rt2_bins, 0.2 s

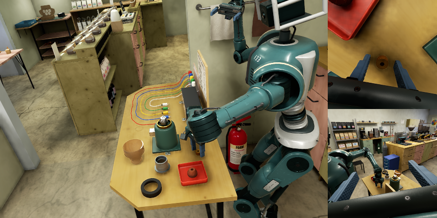R 306 -244 520, 19 98 -7, 96 -18 21, 110. L 348 217 17, -1 1 -100, 80 -60 -1, 52. Base. Camera 87 1086 798, 36 -78 -51, -93 -35 -12

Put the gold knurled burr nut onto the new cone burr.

0 128 128 128 128 128 128 0 128 128 127 128 128 128 134 128 128 128
